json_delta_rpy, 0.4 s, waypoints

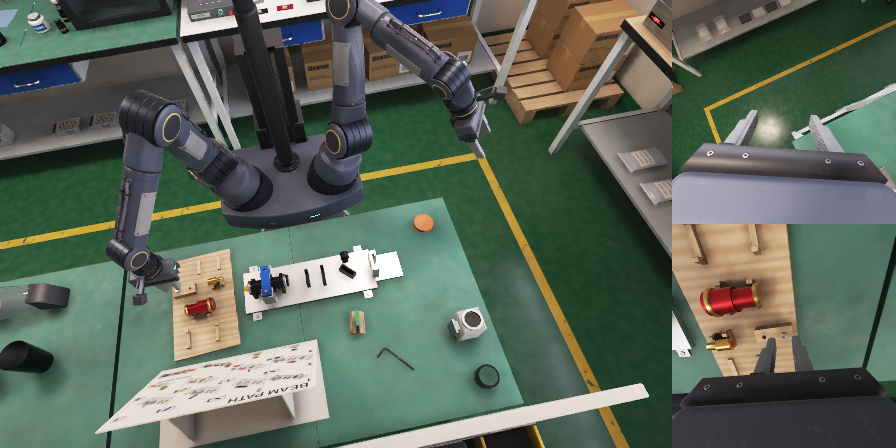R 359 -369 73, 0 0 -100, 0 -100 0, 22. L 204 540 255, 21 50 -84, 86 -50 -8, 74. Base. Camera 820 74 1049, -50 4 -87, 18 98 -6

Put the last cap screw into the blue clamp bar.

{"right": {"position": {"x": -1.3, "y": 1.1, "z": -28.3}, "rotation": {"roll": 0.0, "pitch": -0.1, "yaw": 0.0}}, "base": {"forward": 0.0, "left": -0.1, "turn_left": 0.0}}
